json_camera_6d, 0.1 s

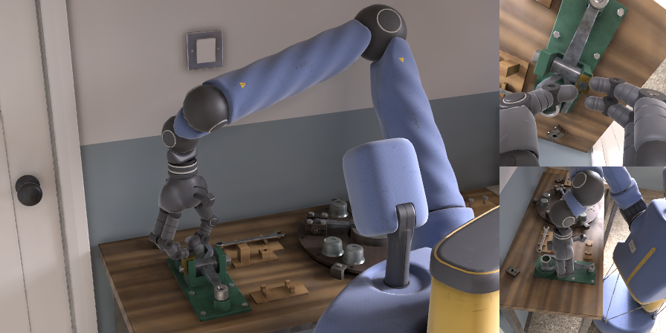R -134 179 1653, 1 92 38, -73 27 -63, 12, tips 0 -19 159, 15 18 161, -15 14 159. Camera 877, -1 -92 -38
{"arm": {"position": [-0.134, 0.179, 1.653], "rotation": [0.687, 0.271, -0.674, -0.726, 0.269, -0.633], "gripper": 0.012, "thumb": [0.000, -0.019, 0.159], "index": [0.015, 0.018, 0.161], "middle": [-0.015, 0.014, 0.159]}}

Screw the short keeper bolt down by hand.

{"arm": {"position": [-0.135, 0.179, 1.651], "rotation": [0.924, 0.136, -0.358, -0.383, 0.356, -0.853], "gripper": 0.014, "thumb": [0.000, -0.018, 0.159], "index": [0.015, 0.017, 0.160], "middle": [-0.015, 0.016, 0.159]}}
